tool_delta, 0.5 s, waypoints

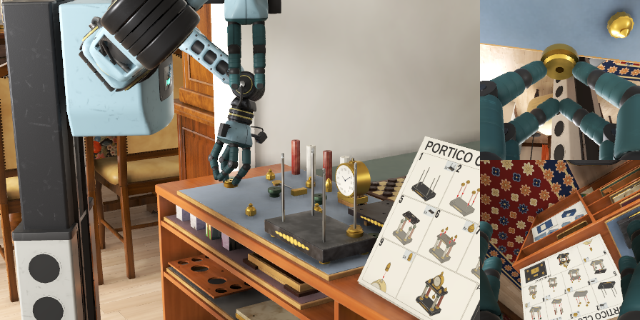R 7 179 1233, 0 100 0, 1 0 100, 112, tips 19 -66 131, 19 66 131, -19 66 131, -19 -66 131. L -47 508 1820, -27 94 -21, 61 -1 -79, 21, tips 18 18 130, 19 -19 131, -19 -7 127, -19 6 127. Base. Camera 603, -1 25 97, 100 2 0

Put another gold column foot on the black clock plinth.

R499499500i500500500m500500500 L490612435500500501485t500484494i500525489m500511494r500489494 B500500500
